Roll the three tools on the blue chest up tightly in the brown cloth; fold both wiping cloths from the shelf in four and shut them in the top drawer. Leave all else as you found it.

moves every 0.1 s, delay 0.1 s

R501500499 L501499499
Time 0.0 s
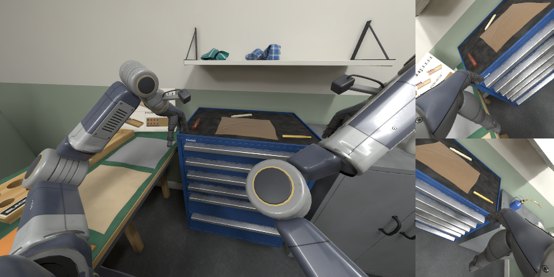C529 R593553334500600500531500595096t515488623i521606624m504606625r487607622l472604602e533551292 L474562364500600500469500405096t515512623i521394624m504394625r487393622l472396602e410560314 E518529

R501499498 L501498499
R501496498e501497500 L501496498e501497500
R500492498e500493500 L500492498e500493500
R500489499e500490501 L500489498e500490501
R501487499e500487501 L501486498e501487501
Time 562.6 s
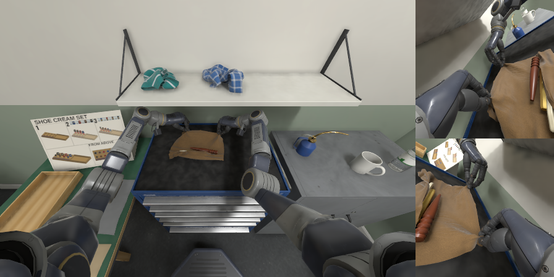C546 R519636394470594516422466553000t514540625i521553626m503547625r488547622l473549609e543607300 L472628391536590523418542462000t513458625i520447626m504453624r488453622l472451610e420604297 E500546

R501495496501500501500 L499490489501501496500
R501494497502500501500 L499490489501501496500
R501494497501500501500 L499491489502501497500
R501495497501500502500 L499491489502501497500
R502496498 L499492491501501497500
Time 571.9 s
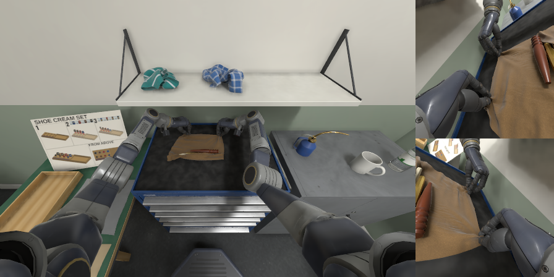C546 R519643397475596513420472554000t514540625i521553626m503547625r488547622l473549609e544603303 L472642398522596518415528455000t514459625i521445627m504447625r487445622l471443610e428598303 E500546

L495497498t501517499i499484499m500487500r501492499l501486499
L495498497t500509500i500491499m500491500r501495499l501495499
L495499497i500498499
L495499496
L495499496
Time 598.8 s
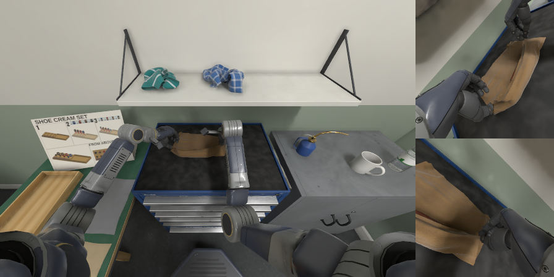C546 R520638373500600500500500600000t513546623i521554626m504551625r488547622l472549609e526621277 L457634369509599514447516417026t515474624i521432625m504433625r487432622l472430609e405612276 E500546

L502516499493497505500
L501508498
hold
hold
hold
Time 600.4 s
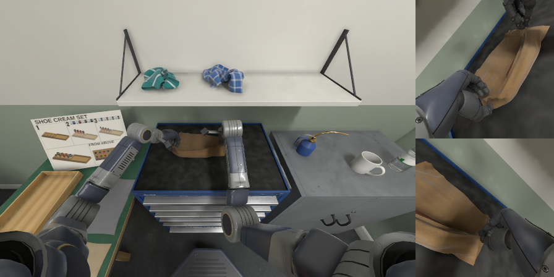C546 R520638373500600500500500600000t513546623i521554626m504551625r488547622l472549609e526621277 L458640369503600506450507413020t515471624i521436626m504435625r487436622l472434609e406611278 E500546

Lt500497501i500506500m500505500r500505500l500505500
Lt500497500i500506499m500506499r500505500l500505500
Lt500495500i500506500m500506500r500505500l500506500
Lt500494500i500505500m500505500r500505500l500506500
Li500505500m500505500r500505500l500506500
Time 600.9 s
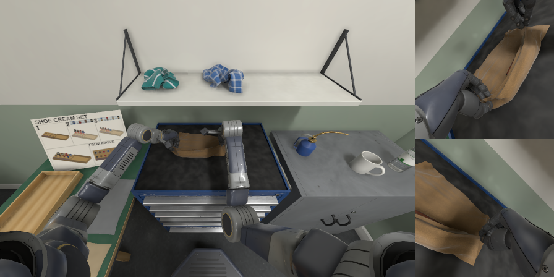C546 R520638373500600500500500600000t513546623i521554626m504551625r488547622l472549609e526621277 L458640369503600506450507413007t515466625i521445626m504443626r487443622l472442609e406611278 E500546

Lt500494500i500506500m500506500r500505500l500506500
Lt499494500i500506499m500505500r500505500l500506500
Lt499493500m500506500r500505500l501505500
Lt500491499m500505499r500504500
Lt500493498m500502499
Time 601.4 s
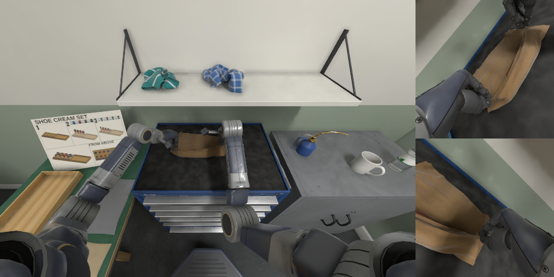C546 R520638373500600500500500600000t513546623i521554626m504551625r488547622l472549609e526621277 L458640369503600506450507413000t515462626i522450626m504450626r487451622l472450610e406611278 E500546

Lt501487495i499508497m500504497
Lt502481493i498511496m500506497
Lt502478491i498513495m501506497
hold
hold
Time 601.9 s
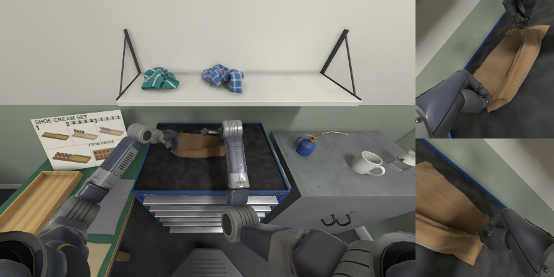C546 R520638373500600500500500600000t513546623i521554626m504551625r488547622l472549609e526621277 L458640369503600506450507413000t515460625i522450625m504451626r487453622l473451610e406611278 E500546

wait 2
R501500499 L501499500500499500500
R501501500 L501498502500497500500
R501502501501500500500 L501497504500496500500
R501501502 L501497504500496500500
R501501501 L501498504500496500500
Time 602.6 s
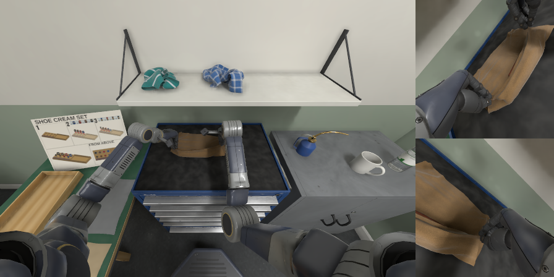C546 R520638374500600501500499600000t513546623i521554626m504551625r488547622l472549609e526622277 L458639371503600506454507411000t515460625i522451625m505451626r487453622l473451610e407611280 E500546

R501500501501500500500 L501499505501496500500
R501501502 L501499505501497500500
R501501502501500500500 L501499504500497500500
R501500502 L501499505500496501500
R501500501501500500500 L501499505500496501500
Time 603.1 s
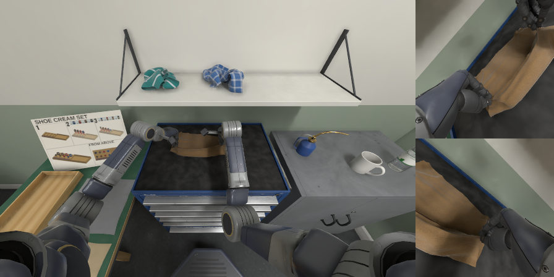C546 R520639375500600502500498600000t513546623i521554626m504551625r488547622l472549609e526621277 L458639374503600506461507408000t515460625i522451625m505451626r487453622l473451610e408610282 E500546

R501500501 L501499505500496500500
R501500501501500500500 L502500505500496500500
R501500501 L502500503
hold
hold
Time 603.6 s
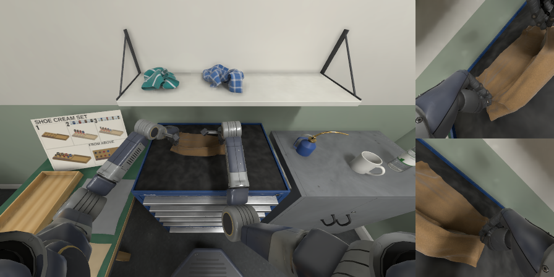C546 R520640376500600504500496600000t513546623i521554626m504551625r488547622l472549609e526621278 L458639377502600506466507406000t515460625i522451625m505451626r487453622l473451610e410610284 E500546

hold
hold
hold
L500499498
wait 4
R501500500 L501500501
R501500502 L501501502
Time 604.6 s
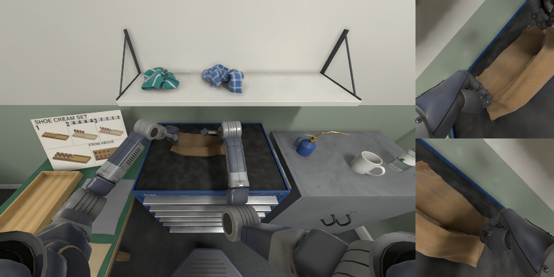C546 R520640376500600504500496600000t513546623i521554626m504551625r488547622l472549609e526621278 L458640377502600506466507406000t515460625i522451625m505451626r487453622l473451610e410610284 E500546

R501501503 L501502502
R501501503 L501502501
R501502502 L501502501
R501502502 L501502501
R501502501 L501502500
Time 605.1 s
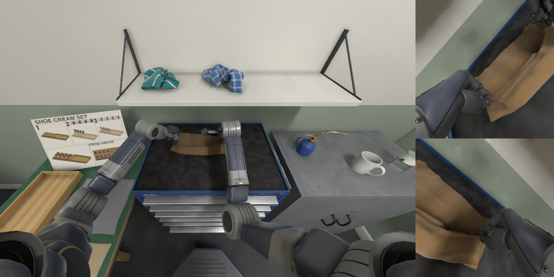C546 R520641378500600503500497600000t513546623i521554626m504551625r488547622l472549609e527621279 L458641378502600506466507406000t515460625i522451625m505451626r487453622l473451610e410610284 E500546

R501502501 L501502500499500500500
R501503501 L501503500
R501503500 L501502500
hold
R501500499
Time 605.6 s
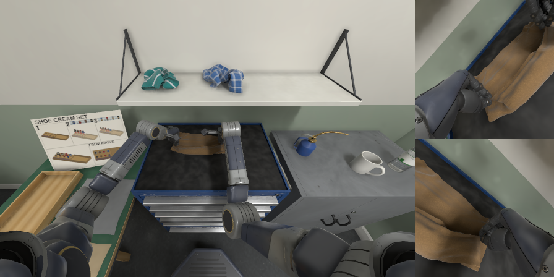C546 R520642379500600503500497600000t513546623i521554626m504551625r488547622l472549609e527621279 L458643379502600505466506406000t515460625i522451625m505451626r487453622l473451610e411610285 E500546

hold
hold
hold
R501501497 L500501497499500501500
R501502495499500500500 L500502495
R501502493 L500501494499500501500
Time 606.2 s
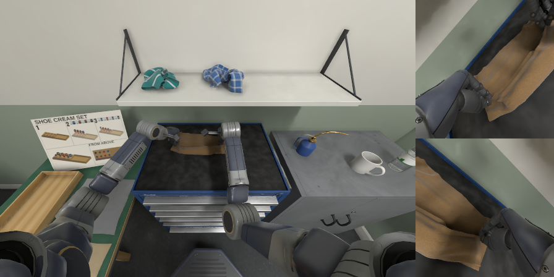C546 R520643378500600503500497600000t513546623i521554626m504551625r488547622l472549609e527621278 L458643378501600504466504406000t515460625i522451625m505451626r487453622l473451610e411610284 E500546

R501501493499500500500 L500500494e497497501
R501500493 L501499494499500500500
R501499493499500500500 L501499494498500500500
R502500493 L500500494
R502500493499500500500 L500499494499500501500
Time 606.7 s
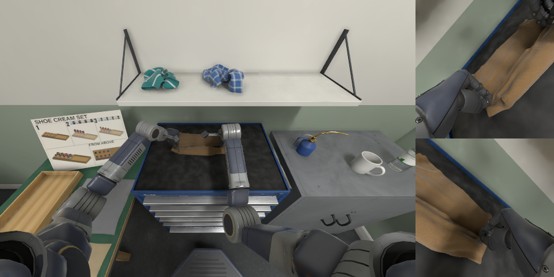C546 R520643375500600501500499600000t513546623i521554626m504551625r488547622l472549609e527622276 L457643375501600502466502406000t515460625i522451625m505451626r487453622l473451610e409609284 E500546

R501499493 L500500494499500501500
R501499493499500501500 L500500495499500501500
L500499496
R501499498500500500500 L501499498
hold
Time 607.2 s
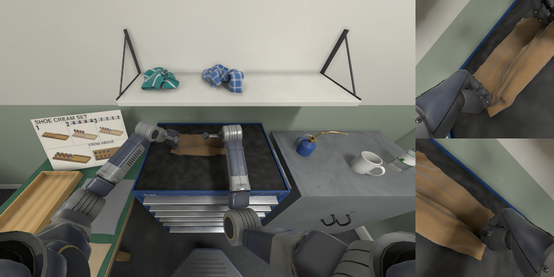C546 R520643373500600500500500600000t513546623i521554626m504551625r488547622l472549609e527623275 L457643373500600500466500406000t515460625i522451625m505451626r487453622l473451610e409610283 E500546

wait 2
L500499499
R502500499 L499499499
hold
R502499499 L499499499
R503499499 L499499499
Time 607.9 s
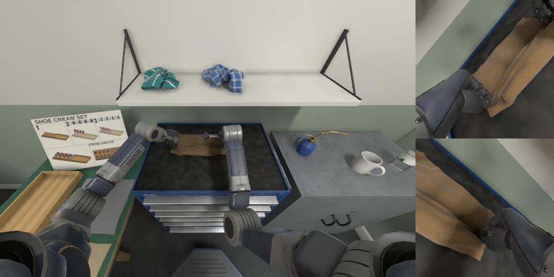C546 R521643373500600500500500600000t513546623i521554626m504551625r488547622l472549609e528623275 L457643373500600500466500406000t515460625i522451625m505451626r487453622l473451610e409610283 E500546

L499499499
R502500499 L499499499
R502499499 L499499499
R502499499
L500500499
